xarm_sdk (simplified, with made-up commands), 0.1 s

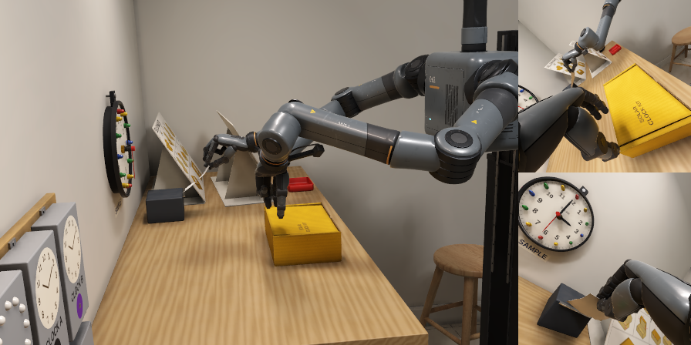R 752 -273 961, 66 -16 -73, 71 -19 68, 0, tips 16 38 123, 24 49 125, 6 50 123, -13 42 58. L 619 170 940, 1 -5 -100, -8 100 -5, 57, tips 17 -10 124, 27 -84 125, 6 -82 125, -13 -40 67. Base. Camera 821 1446 1331, -12 -96 -23, -99 14 -5
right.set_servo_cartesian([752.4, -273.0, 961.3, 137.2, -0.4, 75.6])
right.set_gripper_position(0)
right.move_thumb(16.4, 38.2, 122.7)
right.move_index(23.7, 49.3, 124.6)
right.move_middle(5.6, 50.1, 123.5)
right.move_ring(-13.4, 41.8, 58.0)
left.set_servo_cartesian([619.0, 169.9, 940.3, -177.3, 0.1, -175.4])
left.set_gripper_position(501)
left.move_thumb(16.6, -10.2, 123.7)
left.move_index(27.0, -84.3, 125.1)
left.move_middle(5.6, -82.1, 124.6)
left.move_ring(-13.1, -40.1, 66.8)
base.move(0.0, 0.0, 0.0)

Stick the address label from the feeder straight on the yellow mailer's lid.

right.set_servo_cartesian([735.6, -259.2, 988.3, 136.5, -0.3, 75.6])
right.move_thumb(19.4, 60.2, 113.7)
right.move_index(22.7, 34.3, 117.6)
right.move_middle(5.6, 40.1, 118.5)
right.move_ring(-13.4, 42.6, 57.5)
left.set_servo_cartesian([590.9, 168.6, 943.1, -180.3, -0.2, -173.9])
left.set_gripper_position(332)
left.move_thumb(16.6, -20.2, 123.7)
left.move_index(26.0, -74.3, 125.1)
left.move_middle(5.6, -70.1, 124.6)
left.move_ring(-13.1, -40.1, 67.5)
